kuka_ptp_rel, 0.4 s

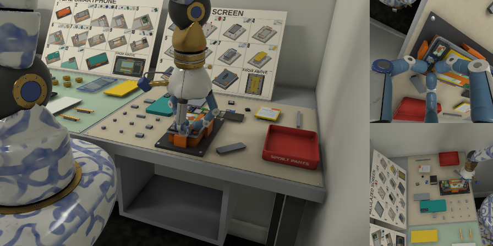R joints 1 6 -30 137 14 34 -53, 346 -137 42, 12 3 -99, 97 20 12, 13, tips 0 -16 132, 12 7 132, -12 7 132. Torso joints 433. Base. Camera -152 -419 324, 78 46 -42, 52 -85 3

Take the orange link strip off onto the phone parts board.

PTP_REL {A1 0.21, A2 0.64, A3 0.19, A4 0.26, A5 0.84, A6 -0.74, A7 -0.78}
GRIP(15.6)
